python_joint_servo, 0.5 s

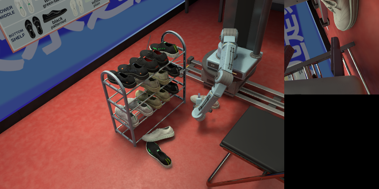R joints -27 98 -30 72 -20 98 30, 418 -18 91, -81 -49 -32, 27 17 -95, 72. Torso joints 9. Base. Camera 1738 748 1593, -51 -54 -67, -66 75 -10
arm.servo_j([-0.474, 1.718, -0.517, 1.263, -0.355, 1.713, 0.532])
arm.gripper.move(0.072)
torso.move(0.009)
base.move(0.000, 0.000, 0.000)

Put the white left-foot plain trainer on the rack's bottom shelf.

arm.servo_j([-0.531, 1.787, -0.495, 1.068, -0.983, 2.316, -0.150])
